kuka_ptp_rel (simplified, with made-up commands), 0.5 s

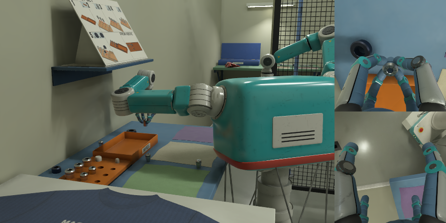R joints 131 62 -119 111 -58 65 146, 434 -213 142, 0 0 -100, 0 100 0, 126, tips 0 -73 123, 72 0 123, 0 72 123, -72 0 123. L joints 63 66 -42 91 -101 98 -44, 532 377 80, 11 1 -99, 18 -98 1, 20, tips 0 17 122, 17 0 122, 0 -16 123, -17 0 123. Torso joints 315. Base. Camera -1064 710 488, 94 -26 -22, -27 -96 -1

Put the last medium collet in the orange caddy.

L: PTP_REL {A1 -0.50, A2 0.63, A3 0.26, A4 1.54, A5 0.38, A6 0.02, A7 0.89}
L: GRIP(4.8)
L: SET_thumb({thumb_x 0.0, thumb_y -0.5, thumb_z -1.1})
L: SET_index({index_x 0.2, index_y 1.0, index_z 0.4})
L: SET_ring({ring_x 0.3, ring_y 1.0, ring_z -0.6})
